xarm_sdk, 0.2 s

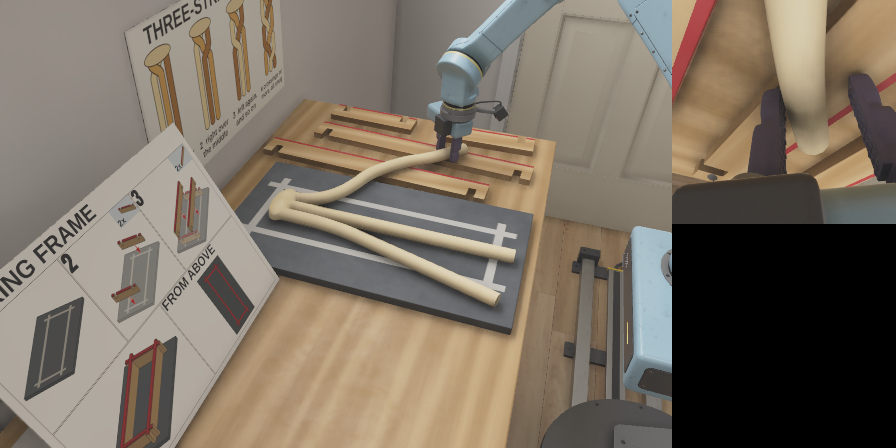R 534 -207 30, -1 0 -100, 72 -69 -1, 38. Base. Camera 387 884 687, 27 -74 -62, -94 -35 0
arm.set_servo_cartesian([534.3, -207.1, 29.8, -179.7, 0.6, 46.1])
arm.set_gripper_position(450)
base.move(0.0, 0.0, 0.0)

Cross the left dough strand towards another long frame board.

arm.set_servo_cartesian([531.2, -201.4, 52.3, -179.7, 0.6, 45.6])
